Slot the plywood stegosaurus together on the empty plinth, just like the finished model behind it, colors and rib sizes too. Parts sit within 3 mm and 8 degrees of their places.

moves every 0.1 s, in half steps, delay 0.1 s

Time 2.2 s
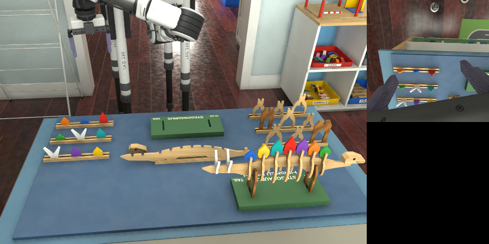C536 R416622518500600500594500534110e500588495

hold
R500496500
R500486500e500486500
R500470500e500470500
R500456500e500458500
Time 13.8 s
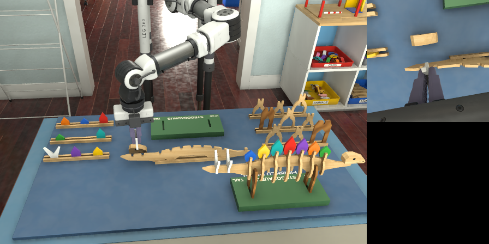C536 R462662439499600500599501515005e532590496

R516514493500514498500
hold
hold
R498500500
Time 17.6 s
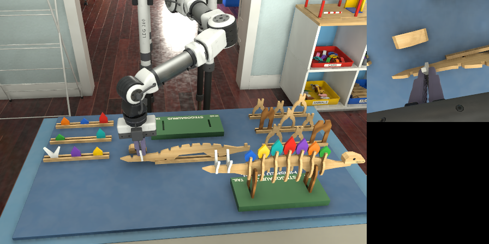C536 R463672438509600501599490509005e526593494

R494512500503500482500
R500506500500500494500
R502500500498500504500
R504496500500500510500
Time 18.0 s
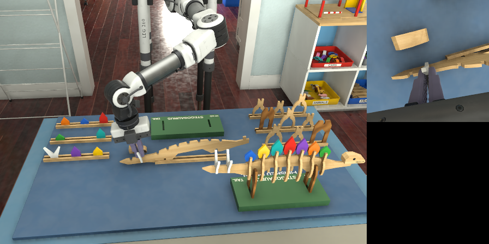C536 R463673438516599501598484509005e521592492

R504492500499500514500
R506490500499500518500
R506492500499500520500
R506492500499500518500
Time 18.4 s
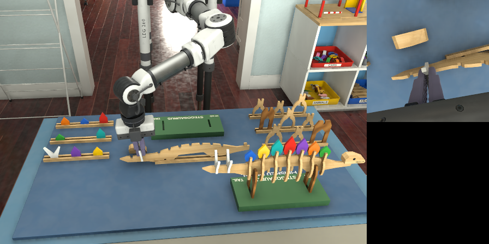C536 R464671438504600501600496509005e529593495

R502494500498500510500
R500498500498500504500
R500500500
hold
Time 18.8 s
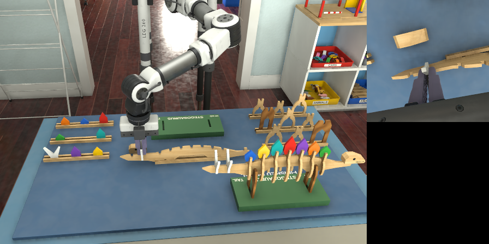C536 R464671438499600500600501509005e532594496

hold
hold
R500500500500500500510
hold
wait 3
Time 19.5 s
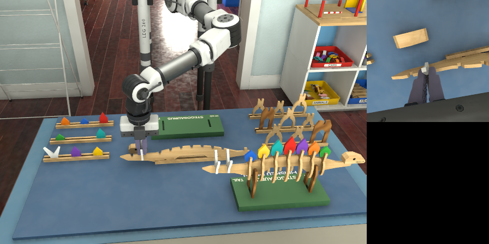C536 R464671438499600500600501509015e532594496

hold
R500496500
R500478500
R500460500
R498452500500498500500
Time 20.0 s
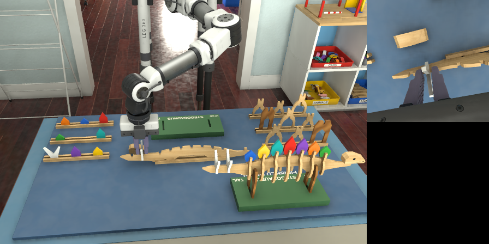C536 R464668438499600500600501509015e532591496

R494456500502496500511
R476468501500486500500
R454482502500474500500
R440494503500468500500
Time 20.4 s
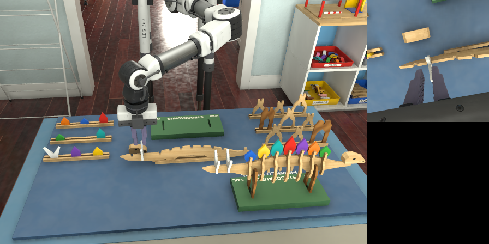C536 R461660438499600500599501516016e529588495

R438500501500464500500
R440504503500464500500
R442506504500462500500
R442506504500462500500
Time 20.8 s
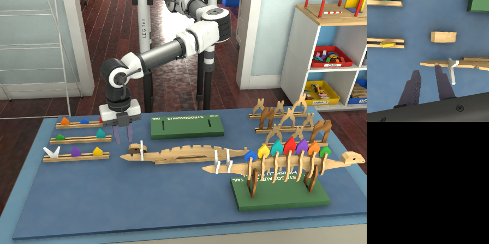C536 R449659439499600500593501538026e522588492

R444506502500464500500
R446506502500464500500
R446504502498462500500
R446504502498462500500
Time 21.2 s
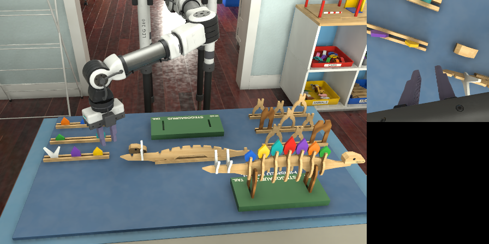C536 R436661439500600500576500564026e509589489

R446504504500464500500
R448504504500464500500
R446504502500464500500
R446504502498464500500
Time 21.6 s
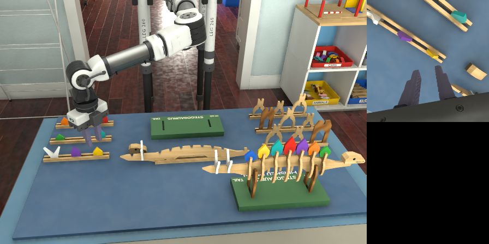C536 R425662440500600500556500583026e499590488

R446504502498462500500
R446504502500462502500
R444506502500464502500
R442506504498464500500
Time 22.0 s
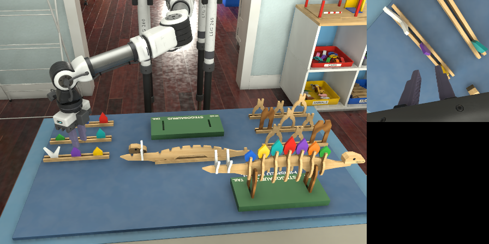C536 R413663441500600500531500595026e488591488

R440506503498464500500
R438506503500464500500
R438506503500464500500
R444506502498470500500
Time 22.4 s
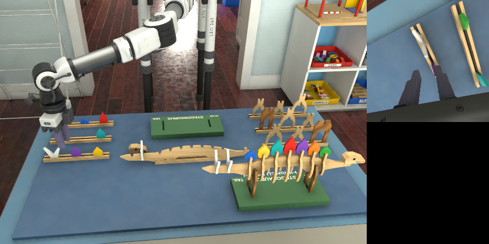C536 R400664441500600501505499600026e473593490

R456504500498478500500
R474504501500488500500
hold
hold
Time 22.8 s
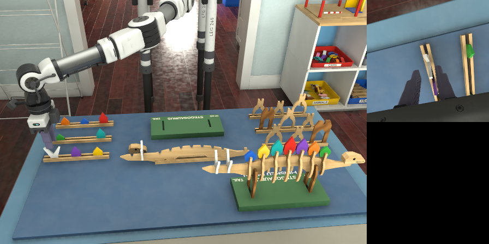C536 R392665442501600501491500600026e466594493

R500498500498500502500
hold
R500500500500500500500
hold
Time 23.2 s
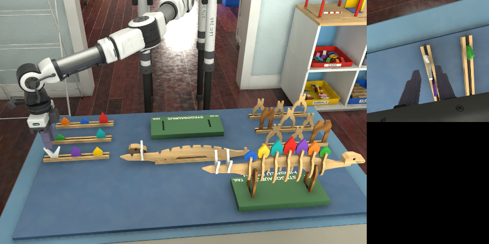C536 R392665442500600500491500600026e467594492

hold
R498514502
R498528502502500502500
R498540502
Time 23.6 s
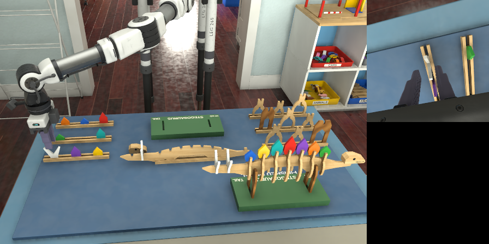C536 R392667442500600500491500600026e466596493

R498540502
R498538502
R500530500
R500518500
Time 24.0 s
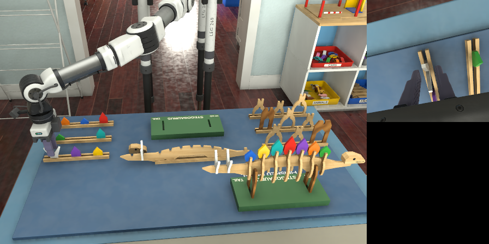C536 R392675442499600501491499600026e465600494

hold
hold
R502500500500500500474
hold
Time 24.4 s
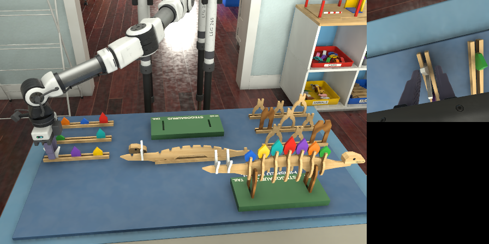C536 R392676442499600501491499600026e465601494

R500500498
hold
hold
hold
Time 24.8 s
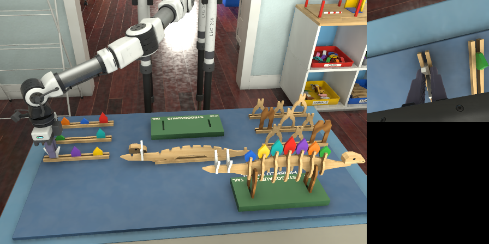C536 R392676442499600501491499600006e464601494

hold
hold
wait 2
R500478500500502500500
R502458500500508500500
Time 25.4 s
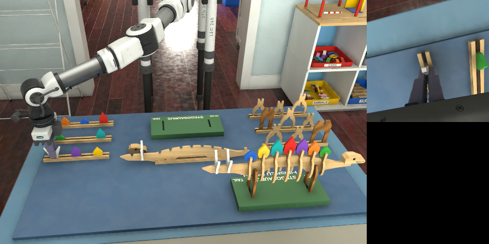C536 R392675442499600501491499600005e465600493

R512442501500518500500
R526442499500530500500
R538450498502536500500
R548462496502536500500
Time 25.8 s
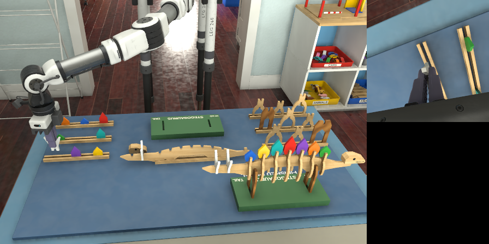C536 R396663442499600501511499599005e472593491

R552472496500536500500
R554480496500536500500
R554486496500536498500
R554490496500536498500
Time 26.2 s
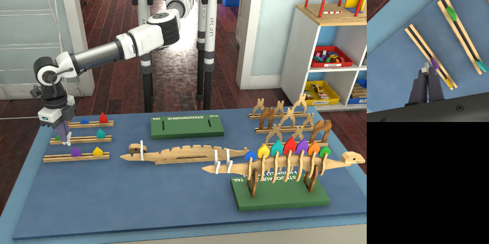C536 R408659441499600500537500593005e485590488

R554494496502536500500
R554496496502536500500
R552498496500536500500
R552498496500536500500
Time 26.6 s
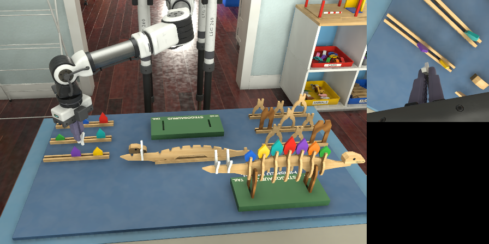C536 R419657440499600500560500580005e496589488

R552500496500536500500
R552500496500536500500
R552500496500536500500
R554502496502536500500
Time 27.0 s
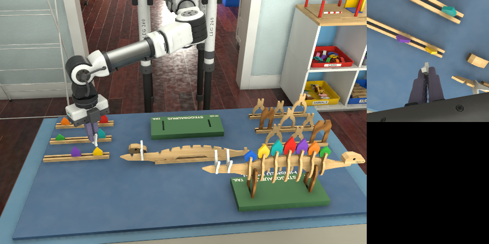C536 R430657439499600500579501561005e506588489

R554502496502536498500
R556504496500536498500
R558504496500536500500
R560508497500536500500
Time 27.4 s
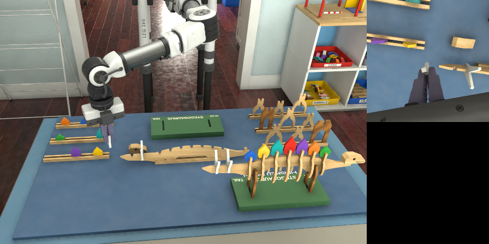C536 R442658438500600500593500538005e516588491

R560512497500536500500
R560516495500534500500
R548522496500528500500
R532526499500522500500
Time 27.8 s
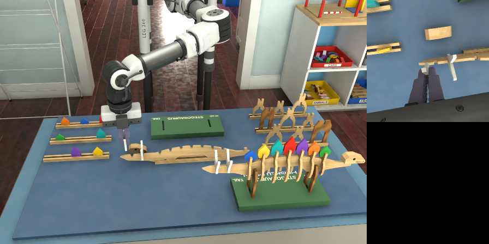C536 R454661437499600500599501515005e525589493

R514518501500512500500
R504506498500504500500
hold
hold
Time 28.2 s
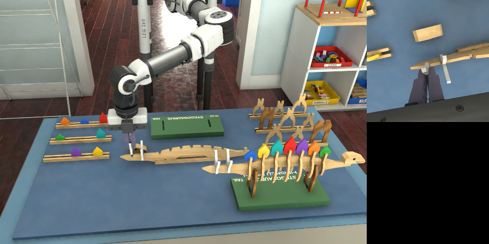C536 R456664437499600500600501509005e526591494

R500506500
R500514500
R500516500
R500516500
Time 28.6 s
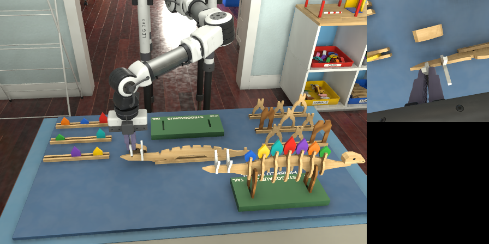C536 R456666437499600500600501509005e526591494

R498516500500500496500
R496514500500500490500
R492514500501500486500
R492516500501500482500
